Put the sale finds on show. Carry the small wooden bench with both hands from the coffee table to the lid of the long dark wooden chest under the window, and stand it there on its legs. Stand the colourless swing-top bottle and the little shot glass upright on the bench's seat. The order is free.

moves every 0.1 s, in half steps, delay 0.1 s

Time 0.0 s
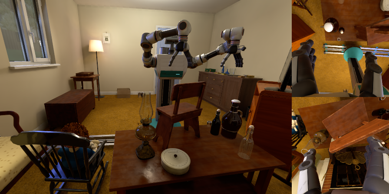C516 R559504479500600500599500510126t500425645i523574647m500574647r477574647e500460540 L667504511500600500401500490126t500576645i523426647m500426647r477426647e703461587

hold
B500496503
B500485511
B500471522
B500458532
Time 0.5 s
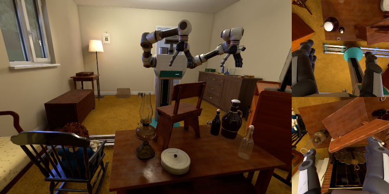C516 R559504479500600500599500512126t500425645i523574647m500574647r477574647e499460539 L667504513500600500401500488126t500576645i523426647m500426647r477426647e701461589

B499448539
B496442543
B494440544
B494443543
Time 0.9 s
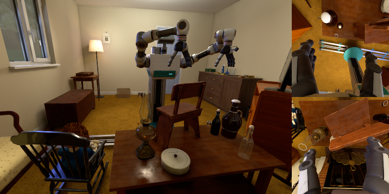C516 R555504477500600500597500524126t500425645i523574647m500574647r477574647e490460530 L658504523500600500403500476126t500576645i523426647m500426647r477426647e686461602

B493450538
B492461531
B494474521
B497487510
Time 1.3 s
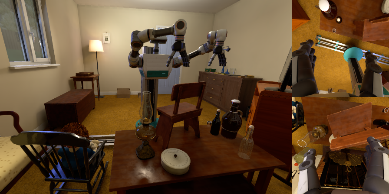C516 R552504477500600500594500534126t500425645i523574647m500574647r477574647e481460522 L649504534500600500406500466126t500576645i523426647m500426647r477426647e667461616

hold
hold
hold
hold
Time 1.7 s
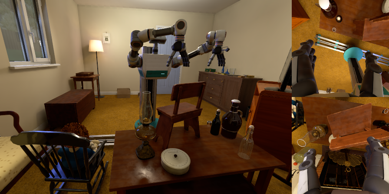C516 R553504477500600500594500535126t500425645i523574647m500574647r477574647e480460521 L649504535500600500406500465126t500576645i523426647m500426647r477426647e665461618

hold
hold
hold
hold
hold
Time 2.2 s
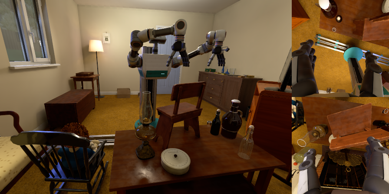C516 R553504477500600500594500535126t500425645i523574647m500574647r477574647e480460521 L649504535500600500406500465126t500576645i523426647m500426647r477426647e665461618

R500504502496496501500 L514516500501510494500
R499508504491492503500 L533536500504522487500
R501512504489490502500 L549554498505532481500
R502512502487488502500 L561566499506540477500
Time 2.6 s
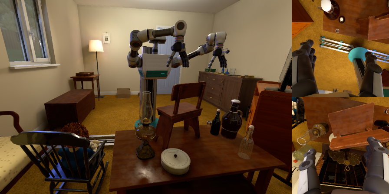C516 R552505478499600496592503539126t500425645i523574647m500574647r477574647e479459521 L654509535507600502403507475126t500576645i523426647m500426647r477426647e665463618

R501514504485486503500 L565574501509546473500
R501516506483484505500 L564576503511548471500e514528502
R501518506481482505500 L558572504513548472500
R501520506479480504500 L554568507515548472500
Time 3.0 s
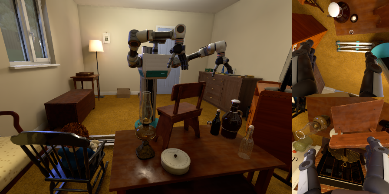C516 R553509478497599484587510548126t500425645i523574647m500574647r477574647e476459521 L668525536527596504404526511126t500576645i523426647m500426647r477426647e669470618

R499520506479480504500 L547566510517548474500
R501520508479480506500 L540562513519548475500
R501522508479480506500 L534560514521546475500
R501522506479480504500e485494503 L528556515523546476500e507518505
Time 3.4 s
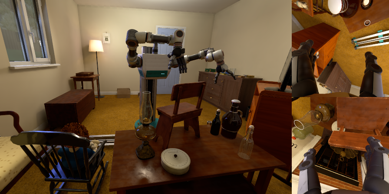C516 R553513479497594467578523558126t500425645i523574647m500574647r477574647e472458521 L678539538546589504421538548126t500576645i523426647m500426647r477426647e671476619

R499522506479480504500 L522552514523546476500e509526506
R499520506479480504500 L516548515524546478500e513536508
R499522506479480504500 L509548516526546478500e513544506
R499522506481480507500 L506546513526546478500e511542506
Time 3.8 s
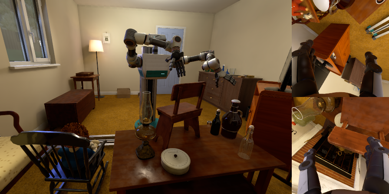C516 R553517480500588452568535565126t500425645i523574647m500574647r477574647e468457521 L683550542561579501450537578126t500576645i523426647m500426647r477426647e673482620

R499522506481480507500 L498542512526544478500e508534503
R499522506479480504500 L492536511526544478500e509536508
R499522508479480504500 L484532509526544478500e507534505
R499522506479480504500 L480532509526544478500e506536503
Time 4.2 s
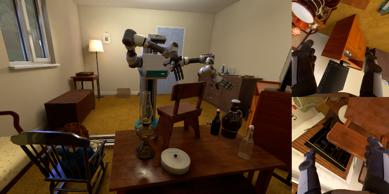C516 R553522481505579439556548567126t500425645i523574647m500574647r477574647e466458520 L682558544572569493485525596126t500576645i523426647m500426647r477426647e675491622

R499522506479480504500 L475530504528544479500e503532496
R499522506479480504500 L469526501528544479500e504530499
R499522506479480506500 L464520498526544478500e503526496
R499522506479480506500 L458518497526544478500e501530494
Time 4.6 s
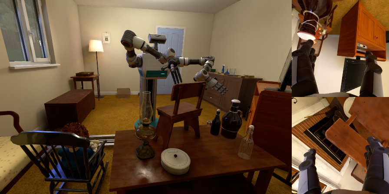C516 R552527482512569429544561566126t500425645i523574647m500574647r477574647e464460519 L676564544578560481521503598126t500576645i523426647m500426647r477426647e676498621

R499522504479480504500 L453516492526544478500e496530487
R499524504479480504500e493512495 L448512487527544476500e495528485
R499524506479480504500e494522491 L442506482525546476500e492520476
R499522506479480506500e485542481 L440502481525544474500e490522476
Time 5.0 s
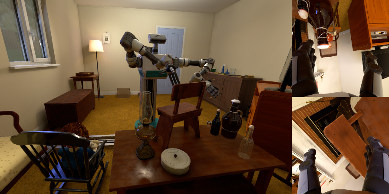C516 R553531483521557421531573561126t500425645i523574647m500574647r477574647e463463518 L666566542578552466551478583126t500576645i523426647m500426647r477426647e675504619

R499522504479480506500e481554478 L435500476523544474500e486530475
R498524502479480504500e477560480 L430498469521544471500e483526469
R499524504479478504500e475564481 L427494467522544469500e481522460
R497522504477478504500e474564483 L423490466520542469500e481516456
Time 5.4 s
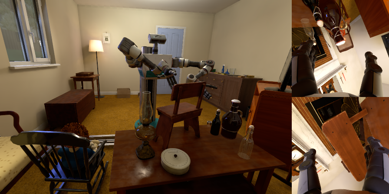C516 R553536484532546417520583553126t500425645i523574647m500574647r477574647e460474514 L651566535574544449567453557126t500576645i523426647m500426647r477426647e673509612

R497522506477480504500e474562487 L419486463518542469500e475516457
R499522504479480504500e473562489 L417484461516542466500e474516453
R500522502479480504500e471562493 L414480460514540464500e468518450
R499524504479480504500e468560496 L410478458513540462500e463510447
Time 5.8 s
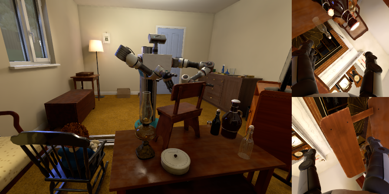C516 R553540485543533416509591541126t500425645i523574647m500574647r477574647e454487511 L633562527565535432566430527126t500576645i523426647m500426647r477426647e668513602

R497524504479480504500e465558500 L408476457513538462500e462510449
R498522502477478504500e465556502 L407472461511536459500e459504446
R500520498479480504500e467552504 L407472463507534459500e460506450
R503520494481482505500e470550507 L407470463505534458500e454500449
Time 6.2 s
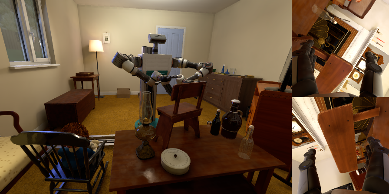C516 R553545486555522419501597526126t500425645i523574647m500574647r477574647e447499510 L613556517553525419546411503126t500576645i523426647m500426647r477426647e659515590

R505520493481482505500e470546507 L409470464505532460500e453498453
R506518491483482505500e472542509 L409470462503530460500e451490453
R508512487487486502500e483532507 L421476454502526466500
R507508483494494501500e489522504 L436486446501520474500
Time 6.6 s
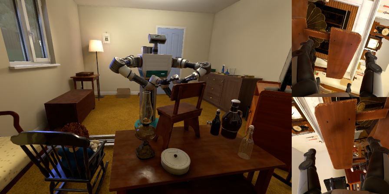C516 R554549484564513424495599513126t500425645i523574647m500574647r477574647e441509512 L592550508539514409516402492126t500576645i523426647m500426647r477426647e649514579

R509504483498496502500e498510502 L462498449501512484500
R511502484498498500500e502498498 L485506461
R508500491498498500500e504498499 L498506479
L501502494
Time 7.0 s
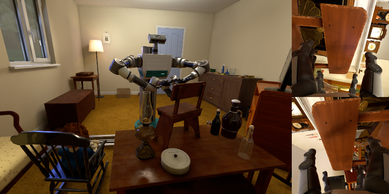C516 R556549481566511425494599510126t500425645i523574647m500574647r477574647e441512512 L585549498534511406506401491126t500576645i523426647m500426647r477426647e641511573

hold
hold
R507500483 L509500483
R514500468500502500500 L516502468500502500500
R517502462 L519502461
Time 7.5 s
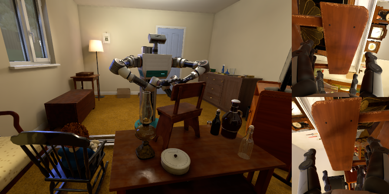C516 R557549480566511425494599510126t500425645i523574647m500574647r477574647e441512512 L586549496533511406506401490126t500576645i523426647m500426647r477426647e642510573

R517504460500502500500 L519502461
R519504463 L519502463500502500500
R518504467 L518504467
R515504470 L515504470
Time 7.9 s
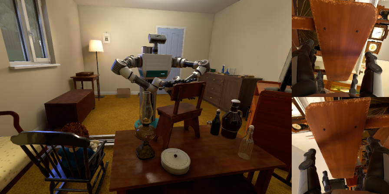C516 R561550471565511425494599510126t500425645i523574647m500574647r477574647e445513511 L590550488532511406506401491126t500576645i523426647m500426647r477426647e642510573

R512502476e515496497 L512502476
R506500487e509492497 L506502487
L503500496
hold
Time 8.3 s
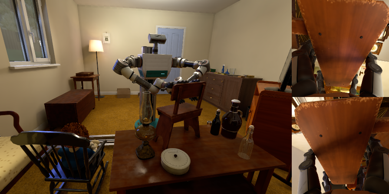C516 R564550466565511425494599510126t500425645i523574647m500574647r477574647e448512510 L593551483532511406506401491126t500576645i523426647m500426647r477426647e643510573

hold
Rt500503500i500497500m500497500r500497500 Lt500497500i500503500m500503500r500503500
Rt500505500i500495500m500495500r500495500 Li500505500m500505500r500505500
Lt500500501i500505500m500505500r500505500
Rt500504500i500496500m500496500r500496500 Lt500502500i500504500m500504500r500504500
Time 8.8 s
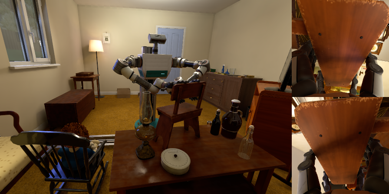C516 R564550466565511425494599510124t500428645i523570647m500570647r477570647e448512510 L593550483532511406506401490126t500573645i523430647m500430647r477430647e643510573

Rt500503500i500496500m500496500r500496500 Li500504500m500504500r500504500
Ri500496500m500496500r500496500 Li500504500m500504500r500504500
Rt500498500i500496500m500496500r500496500 Li500504500m500504500r500504500
Ri500496500m500496500r500496500 Li500504500m500504500r500504500
Ri500496500m500496500r500496500 Li500504500m500504500r500504500
Ri500496500m500496500r500496500 Li500504500m500504500r500504500
Ri500496500m500496500r500496500 Li500504500m500504500r500504500
Ri500496500m500501500r500502500 Li500504500m500504500r500499500
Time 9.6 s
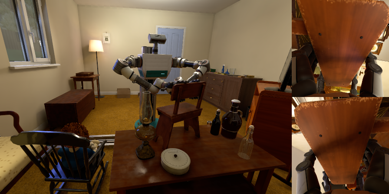C516 R564551466565511425494599510115t500427645i523560647m500560647r477561647e448512510 L593551483532511406506401490119t500577645i523440647m500440647r477439647e643510573

Rt500507501i500499500m500499500r500499500 Li500504500m500499500
Rt500517504i500496501m500494501r500494501 Lt500493502i500501500m500501500r500503500
R500500500t500527504i500490501m500488501r500487501 Lt500483506i500505501m500507501r500509501
Rt500528504i500485502m500485502r500485502 Lt500474507i500511502m500514502r500514502
R500498500t500528503i500483501m500484501r500484501 L500496500t500474507i500514502m500515502r500515502
R500480500r500483501 L500478500t500475505i500515501m500516501r500516501
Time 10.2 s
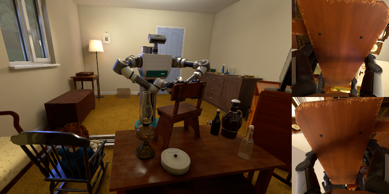C516 R564550466565511425494599510110t500432646i523559647m500560647r477561647e448512510 L593550483532511406506401491114t500572646i523442647m500441647r477440647e643510573

R500456502m500483501e498490500 L500456502e508466503
R498430510500502500500t500525503e492458499 L499430508i500517501m500518501r500518501
R494416521e490438498 L497416518502502500500t500480505
R492408533502504500500 L497408528504506503500
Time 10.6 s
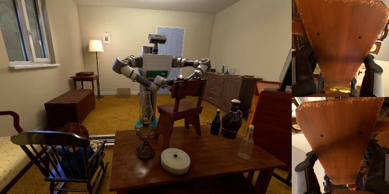C516 R564543466564510424495599509110t500434645i523560646m500561646r477562646e447509510 L593543483532510406505401491111t500568647i523441646m500439646r477438646e644504574

R492408543502508500500 L496408536504508501500
R491410551502510502500 L495410542502508500500
R488406555502508502500e501438506 L494408546502508502500
R488406557502508500500e503432509 L494406548504508503500
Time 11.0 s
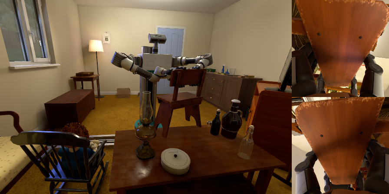C516 R562524475561510421495599509110t500433645i523560646m500561646r477561646e446497511 L592524490527510404504401491112t500570646i523441646m500440646r477439646e650493580

R488408557502510500500 L492408547504508501500
R490412555502510502500 L494412544502508500500e521444540
R491418549502508500500 L495418542502508502500e519446540
R493436539502506500500 L496436534502508502500e516460535
